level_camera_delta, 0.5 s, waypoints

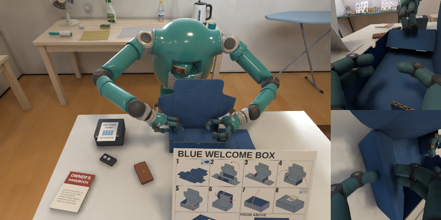R 40 674 665, 62 74 25, 78 -59 -19, 27, tips 0 -22 129, 12 21 131, -12 23 132. L 206 662 633, -90 19 -39, -37 16 92, 36, tips 0 27 129, 12 -26 130, -12 -26 131. Base. Camera 734, 1 64 77, 100 -1 0

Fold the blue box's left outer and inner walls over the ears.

R502520503508487537498t500500500i500500500m500497499 L499507501500500502501t500501501i500500501m500501500 B500500500
